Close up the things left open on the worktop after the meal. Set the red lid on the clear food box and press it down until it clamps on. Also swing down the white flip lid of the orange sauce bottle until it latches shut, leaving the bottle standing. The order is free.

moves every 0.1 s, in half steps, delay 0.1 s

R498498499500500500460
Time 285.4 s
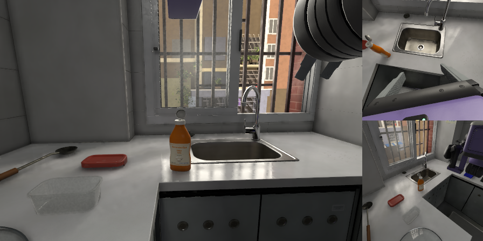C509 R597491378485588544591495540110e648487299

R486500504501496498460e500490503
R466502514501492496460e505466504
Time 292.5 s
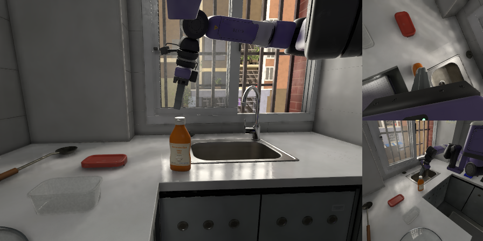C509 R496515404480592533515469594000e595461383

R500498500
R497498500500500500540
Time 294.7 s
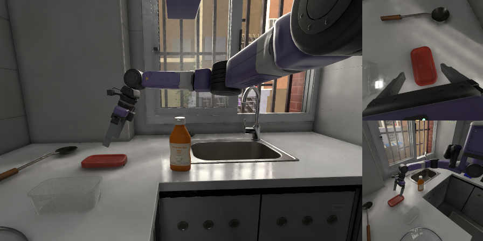C509 R428550418457590498495500600110e537490391

R501496498502500501500
R501496498
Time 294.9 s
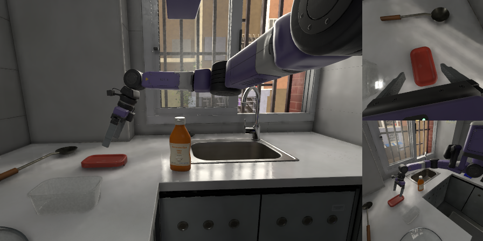C509 R427550418457590498495500600110e538490391

R501500498
R496514499
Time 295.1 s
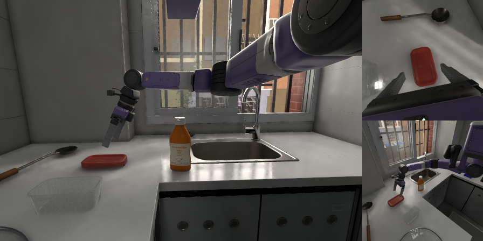C509 R427550418457590498495500600110e538490391

R486534499
R480548497
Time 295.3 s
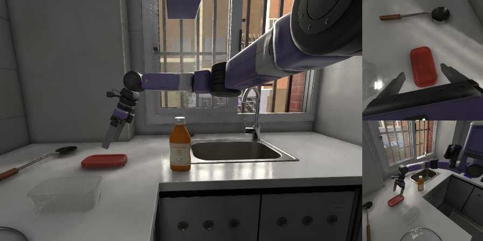C509 R426554418457590498495500600110e536492391

R478554495
R481546498
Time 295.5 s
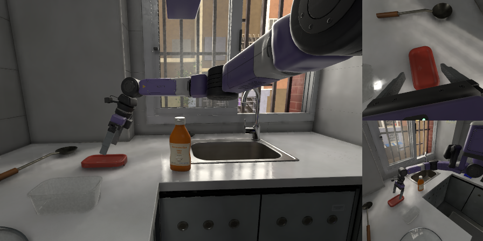C509 R423560417457590498495500600110e533495389

R484536498
R488528499
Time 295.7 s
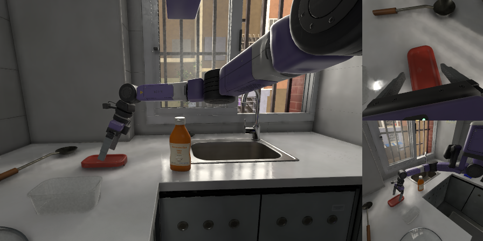C509 R422565417457590498495500600110e531497388

R490524497
R493520499
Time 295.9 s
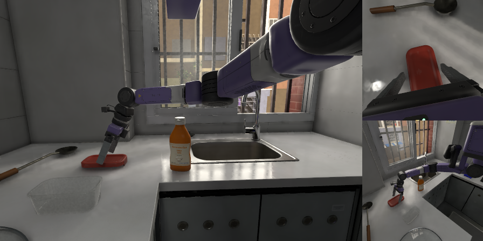C509 R420568417457590498495500600110e529499388

R493516499
R496508499
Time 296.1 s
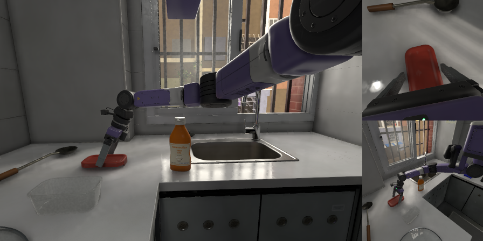C509 R419570417457590498495500600110e528500387

hold
hold
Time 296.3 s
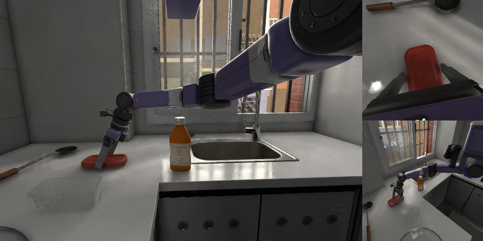C509 R419571417457590498495500600110e527500387

hold
R501496498499500502460
R501496498499500502460
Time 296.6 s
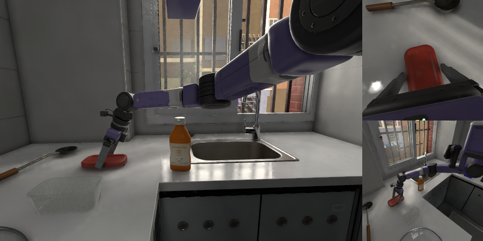C509 R419571417456590498495500600109e528500387

R501498498500500500460
R501498498500500500490
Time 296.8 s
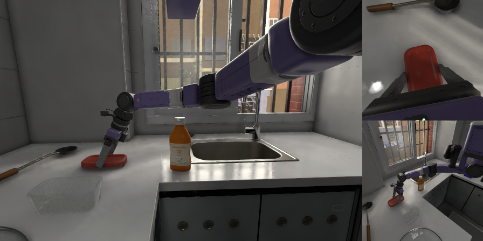C509 R419571417456590498495500600097e528500387

R502486497500500500490
R502466494500500500490
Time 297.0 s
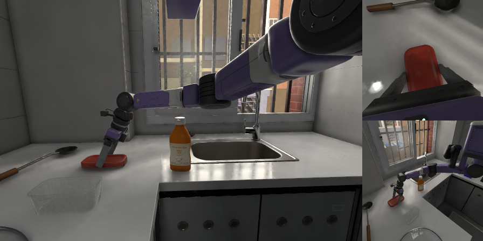C509 R419570417457590498495500600097e528500387

R502444478e514484508
R505432455498498503500
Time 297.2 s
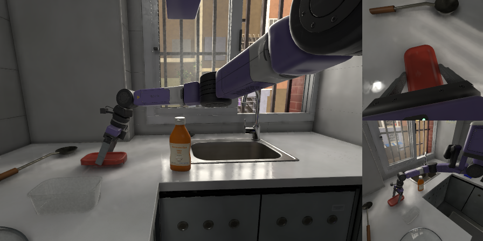C509 R419565415456590498495500600097e529498388

R506428434495496503500
R508428422493496502500
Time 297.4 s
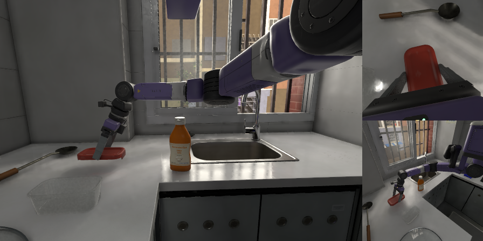C509 R420557408455589496494502600097e533496389

R508440412493498502500
R510458401492498504500
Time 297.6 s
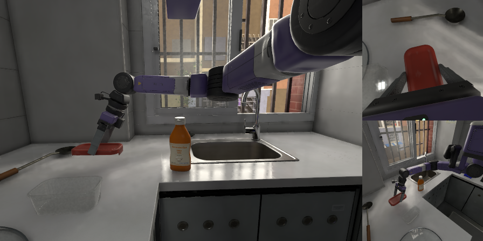C509 R421550399454589494494504600097e536493390

R512478395493496505500
R510496393495496503500
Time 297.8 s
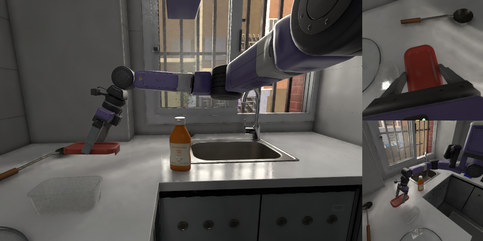C509 R422548387453588491492506600097e539494391

R509506392493498502500
R509508392493498502500
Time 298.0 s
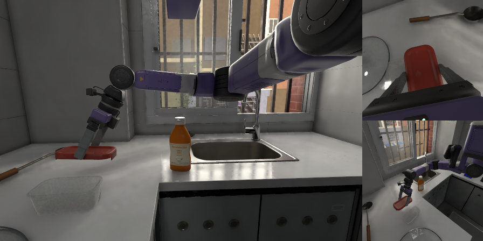C509 R423549375452587489492508599097e540495391

R511508402495496503500
R509506415495496503500
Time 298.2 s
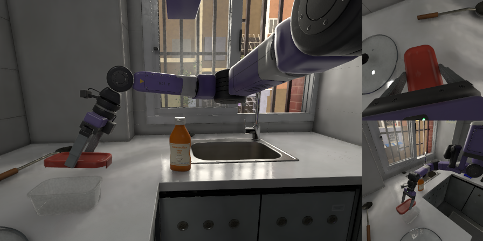C509 R424550364451586487491509599097e541497390

R506504434
R506502454497500500500
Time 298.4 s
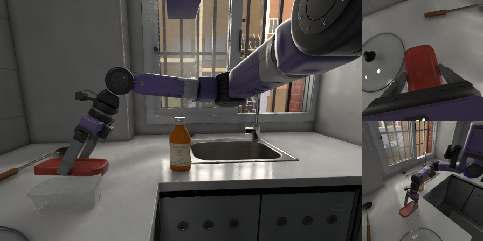C509 R424551357451586485490511599097e540499390

R504500472
R501498488499498502500
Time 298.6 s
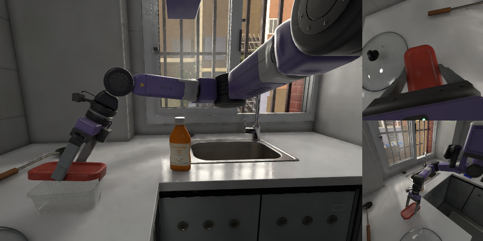C509 R425551354450586485490511599097e540500390

hold
hold
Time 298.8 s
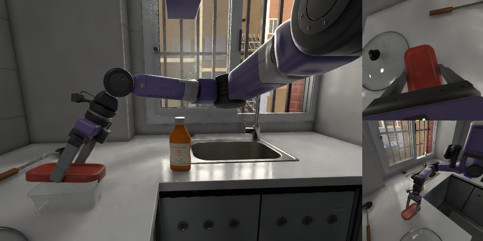C509 R425551353450585484489512599097e540500389

hold
R500504500
R502512501
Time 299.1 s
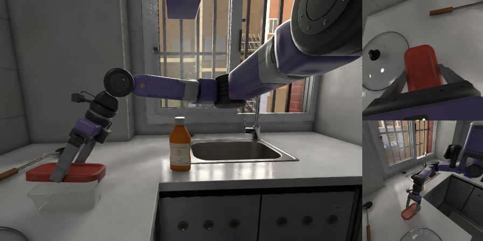C509 R425551354450585484489512599097e540500389

R500516500
R500514500
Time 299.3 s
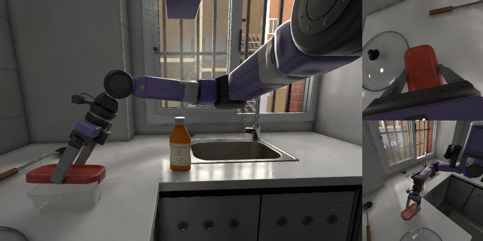C509 R425553354450585484489512599097e540502389

R497508498
R494502498
